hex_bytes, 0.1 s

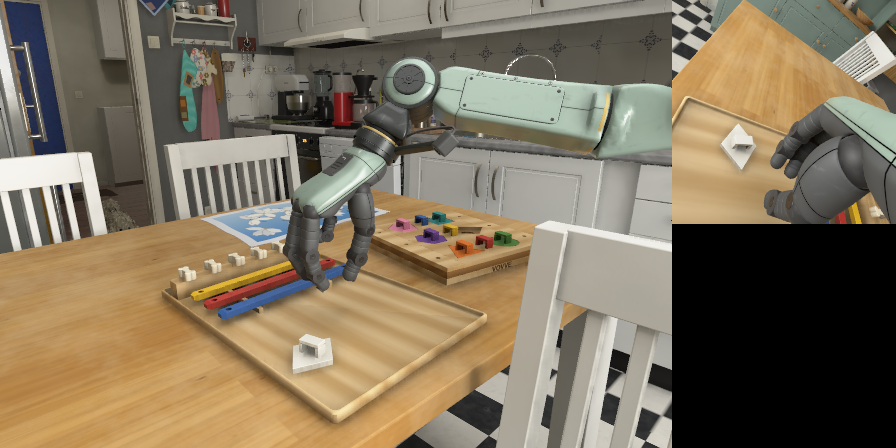R -6 232 563, 0 100 1, -92 0 -39, 24, tips 20 34 148, 31 78 150, 8 78 150, -13 48 79. Camera 321, -1 28 96, 100 2 0

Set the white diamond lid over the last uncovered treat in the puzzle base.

8728938088007FF68DC93800800800800800800800800800800800800
